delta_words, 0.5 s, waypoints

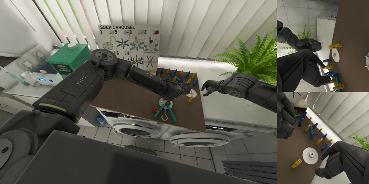R 388 451 320, 0 100 0, 13 0 99, 15, tips 12 20 104, 13 58 105, 5 37 63, -8 34 55, -18 33 50. L 254 450 345, 13 67 73, -99 3 15, 14, tips 12 -21 104, 12 -58 105, 6 -36 62, -8 -34 55, -18 -33 50. Base. Head 13 54. Camera 574, -1 81 58, 100 1 0

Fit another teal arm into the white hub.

R left 2 up 1 tipaway 0 open 1t500500500i500501500m500501499l500500500 L left 2 tipaway 0 close 1t500500500i500500500m500500500r500500499l500500500 B493563537
